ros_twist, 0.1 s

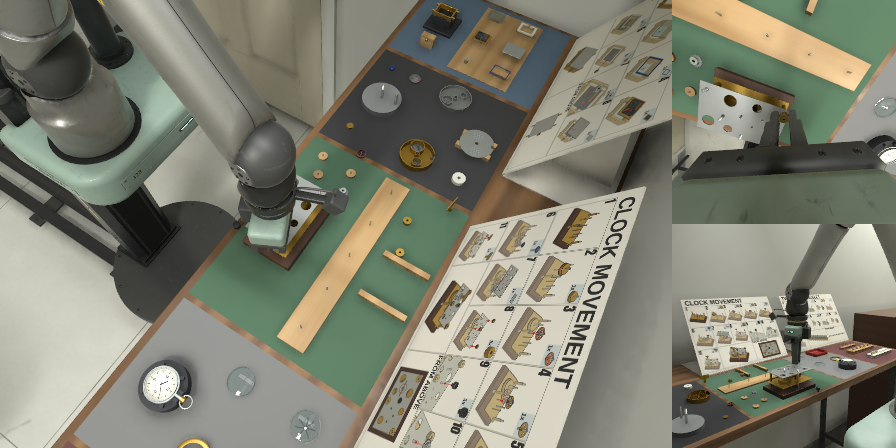R 462 -13 929, 0 -1 -100, 44 -90 1, 13. Base. Camera 693 -234 1586, -23 39 -89, 85 53 1

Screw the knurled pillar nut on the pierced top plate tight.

twist: {linear: {x: 0.000, y: 0.000, z: 0.000}, angular: {x: 0.00, y: -0.03, z: -0.21}}
gripper: {position: 0.028}
cmd_vel: {linear: {x: 0.000, y: 0.000}, angular: {z: 0.00}}
